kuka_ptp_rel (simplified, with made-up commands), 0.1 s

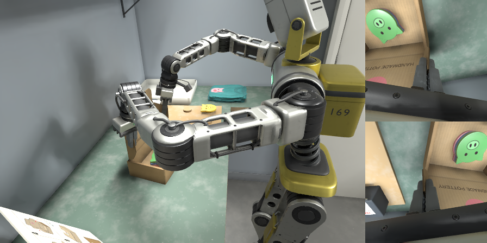R joints 101 26 -104 88 90 -71 44, 530 -85 167, 22 7 -97, -32 95 -1, 2. L joints 87 37 -84 85 82 -81 20, 551 164 169, 21 -10 -97, 47 88 1, 2. Torso joints 472. Base. Camera 142 763 643, 30 -82 -50, -95 -30 -6

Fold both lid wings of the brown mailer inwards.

R: PTP_REL {A1 0.76, A2 -1.74, A3 -1.07, A4 -0.52, A5 -0.01, A6 -0.46, A7 7.86}
R: GRIP(0.4)
L: PTP_REL {A1 0.71, A2 -0.94, A3 -1.18, A4 0.54, A5 -0.88, A6 -0.28, A7 8.14}
L: GRIP(0.2)
